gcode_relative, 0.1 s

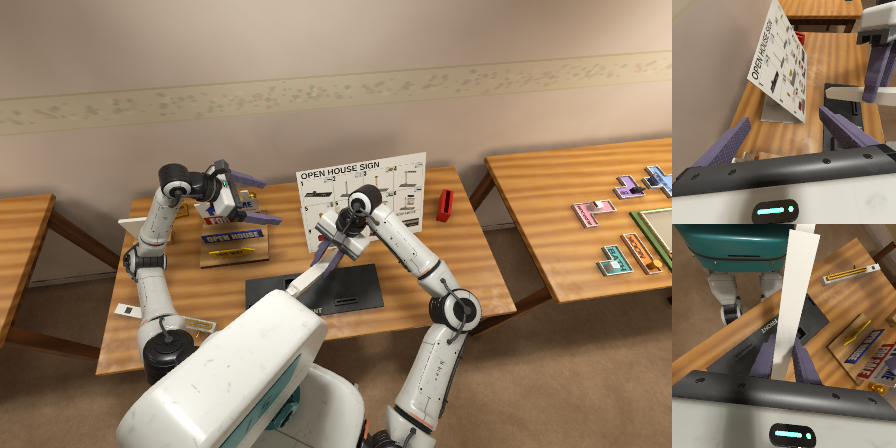R 385 44 209, -40 27 -88, 30 94 15, 29. L 493 249 267, 50 -50 -71, -69 -72 3, 128. Base. Camera 95 -98 1008, 47 17 -87, 37 -93 2

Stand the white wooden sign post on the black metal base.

T1 G91 G1 X-4.9 Y11.1 Z5.7 A1.1 B5.1 C-3.1 S0.0
